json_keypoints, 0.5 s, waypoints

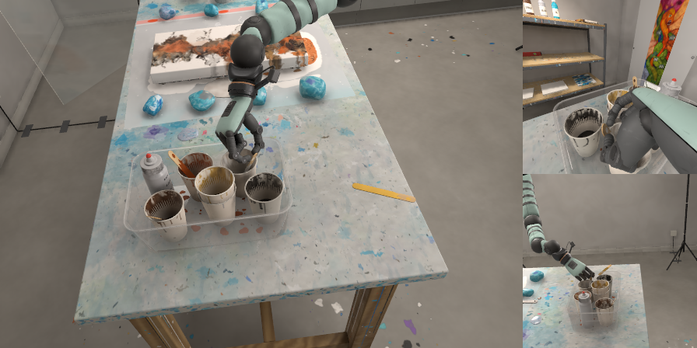R 678 -3 1007, 8 53 -84, 100 -5 6, 5, tips 15 31 109, 22 58 109, 5 45 63, -12 43 56, -28 40 51. Base. Camera 1082 447 1637, -46 -48 -75, -67 74 -6
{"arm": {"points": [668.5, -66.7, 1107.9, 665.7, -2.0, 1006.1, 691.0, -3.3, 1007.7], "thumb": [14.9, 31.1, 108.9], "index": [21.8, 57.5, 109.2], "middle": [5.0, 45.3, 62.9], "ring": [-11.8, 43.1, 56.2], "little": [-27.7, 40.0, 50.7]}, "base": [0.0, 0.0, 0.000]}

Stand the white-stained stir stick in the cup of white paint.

{"arm": {"points": [667.8, -67.9, 1107.7, 665.0, -3.3, 1005.8, 690.8, -4.6, 1007.6], "thumb": [14.4, 30.5, 109.0], "index": [21.8, 58.5, 109.2], "middle": [5.0, 45.3, 62.8], "ring": [-11.6, 42.6, 56.3], "little": [-27.7, 40.1, 50.6]}, "base": [0.0, 0.4, 0.000]}
